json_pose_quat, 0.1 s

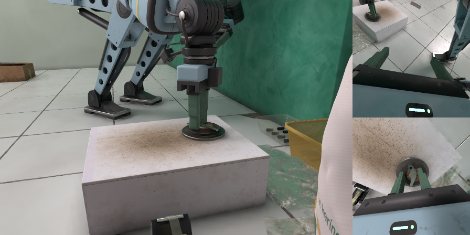R 541 -349 132, 0 -1 -100, -8 100 -1, 34. L 373 20 274, -22 -82 -52, -97 22 7, 110. Camera 772 -813 310, -50 81 -31, 85 52 -2
{"right": {"position": [0.541, -0.349, 0.132], "rotation": [0.001, -0.042, 0.999, -0.004], "gripper": 0.034}, "left": {"position": [0.373, 0.020, 0.274], "rotation": [0.398, 0.559, -0.670, 0.281], "gripper": 0.110}}

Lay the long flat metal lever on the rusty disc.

{"right": {"position": [0.540, -0.348, 0.147], "rotation": [0.018, -0.042, 0.999, -0.010]}}
